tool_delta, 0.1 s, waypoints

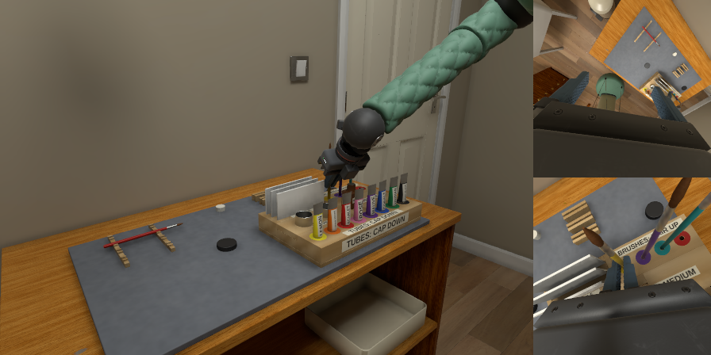R 159 296 856, -22 78 59, 93 0 36, 7. L -305 -221 533, 0 100 0, 45 0 89, 110. Camera 403, -1 31 95, 100 3 0

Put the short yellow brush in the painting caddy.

R500500500500500500513 L500500500500500500500
